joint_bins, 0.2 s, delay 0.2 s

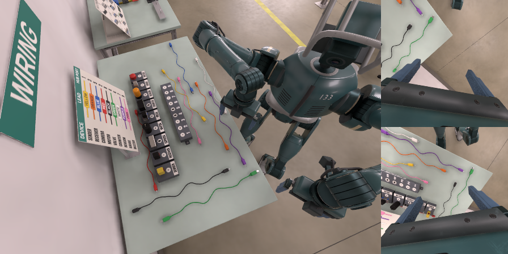R joints 141 43 -109 105 -51 98 -122, 377 -182 1132, 0 0 -100, 0 100 0, 110. L joints 129 13 -117 58 -50 98 -141, 534 107 1139, 0 0 -100, 0 100 0, 110. Torso joints 333. Base. Camera 754 -103 1740, -37 -30 -88, -56 83 -5

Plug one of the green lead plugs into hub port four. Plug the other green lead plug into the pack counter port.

128 128 128 128 128 128 128 255 128 128 128 128 128 128 128 255 128 138 128 134
